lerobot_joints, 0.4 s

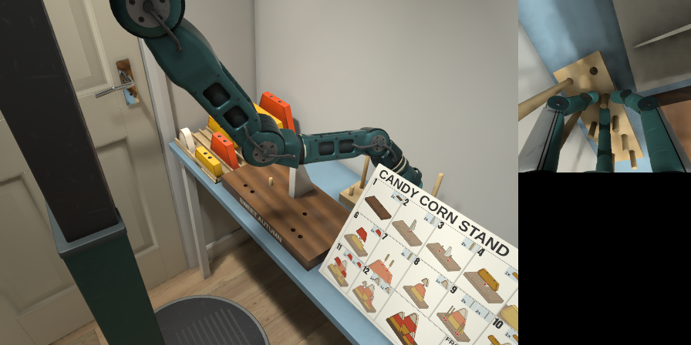R joints 18 24 63 -28 -47 -140, 561 -204 56, 9 -9 -99, -69 71 -13, 22, tips 0 -20 152, 16 10 153, -17 10 152. Torso joints 747. Base. Camera -94 -629 780, 39 67 -63, 86 -51 -2
{"j1.pos": 17.9, "j2.pos": 24.3, "j3.pos": 62.6, "j4.pos": -28.4, "j5.pos": -46.5, "j6.pos": -139.9, "grip.pos": 15, "thumb_x.pos": 0.0, "thumb_y.pos": -19.6, "thumb_z.pos": 152.2, "index_x.pos": 16.5, "index_y.pos": 9.5, "index_z.pos": 152.6, "middle_x.pos": -16.5, "middle_y.pos": 9.5, "middle_z.pos": 152.3, "t1.pos": 747.2, "forward.pos": 0.0, "left.pos": 0.0, "turn_left.pos": 0.0}

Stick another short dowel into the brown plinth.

{"j1.pos": 17.9, "j2.pos": 24.2, "j3.pos": 62.8, "j4.pos": -28.4, "j5.pos": -46.5, "j6.pos": -140.0, "grip.pos": 8, "thumb_x.pos": 0.0, "thumb_y.pos": -15.6, "thumb_z.pos": 152.2, "index_x.pos": 11.5, "index_y.pos": 6.5, "index_z.pos": 152.6, "middle_x.pos": -12.5, "middle_y.pos": 7.5, "middle_z.pos": 152.3, "t1.pos": 747.2, "forward.pos": -0.1, "left.pos": 0.0, "turn_left.pos": 0.0}
